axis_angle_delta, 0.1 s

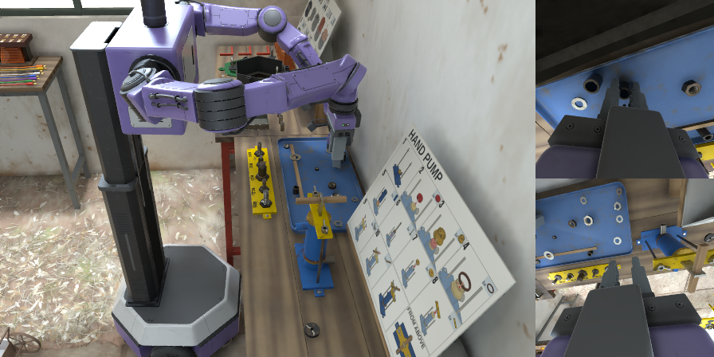R 525 -243 272, 0 0 -100, 9 -100 0, 24. L 595 52 26, 10 -5 -99, -42 -91 0, 20. Base. Camera 339 -1198 931, 1 79 -62, 100 0 2

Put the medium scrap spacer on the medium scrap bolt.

right position: 0.0 0.0 0.0
left position: -0.5 0.1 0.7; gripper: 0.0
base: 0.0 0.0 0.0
